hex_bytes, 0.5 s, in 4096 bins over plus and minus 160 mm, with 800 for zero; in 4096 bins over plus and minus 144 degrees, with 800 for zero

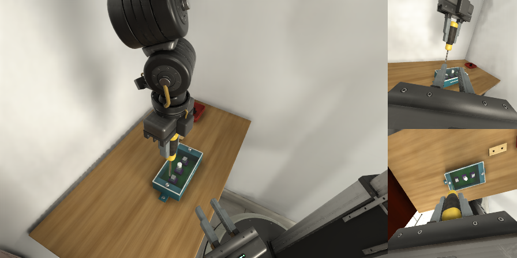R -20 377 288, -1 100 0, 49 0 87, 29. L 71 430 167, -48 0 88, 88 0 48, 28. Camera 1326, 7 73 68, 100 -10 0

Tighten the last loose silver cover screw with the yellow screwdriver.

7F0A9875B8048004F8FFB8008007FF800800800BF4
